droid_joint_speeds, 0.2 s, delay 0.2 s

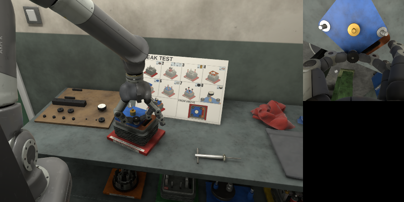R joints 3 18 -50 122 4 56 3, 348 -321 125, 0 0 -100, 11 -99 0, 24, tips 0 -26 158, 30 94 176, 0 21 159, -30 95 176. Torso joints 709. Base. Camera -328 -270 622, 85 -14 -52, -16 -99 0

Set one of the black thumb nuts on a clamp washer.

[0.00, 0.00, 0.00, 0.00, 0.00, 0.00, 0.00, 0.78, 0.000, -0.019, 0.000, 0.000, 0.000, 0.000, 0.000, 0.016, 0.001, 0.000, 0.000, 0.000, -0.001, 0.000, 0.000, 0.00]
